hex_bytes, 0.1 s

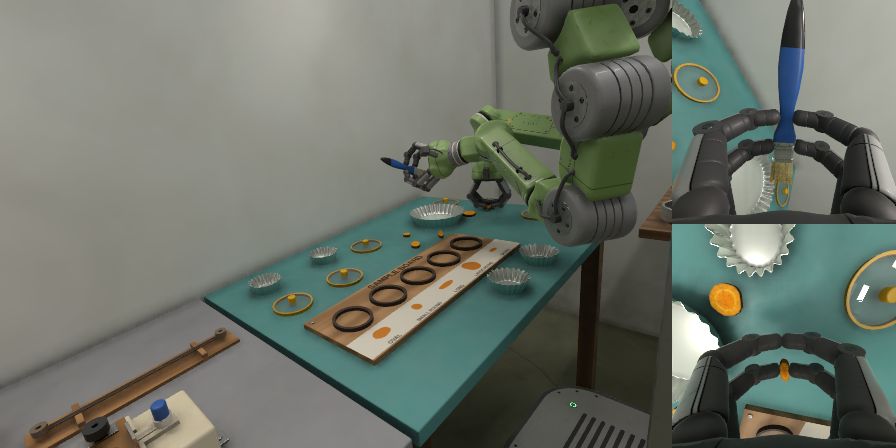R 413 370 1112, 2 100 4, 87 1 -49, 0, tips 18 -8 130, 18 5 130, -18 12 130, -18 -12 130. L 167 208 1042, -67 28 69, 15 -86 49, 10, tips 18 15 130, 18 -11 130, -18 -18 130, -18 19 130. Base. Camera 413, -5 30 95, 99 15 0

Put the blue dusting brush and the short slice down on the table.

7F97FD898800800800FFF800800800800800800800800800800800800800800800800800800FFF800800800800800800800800800800800800800800800
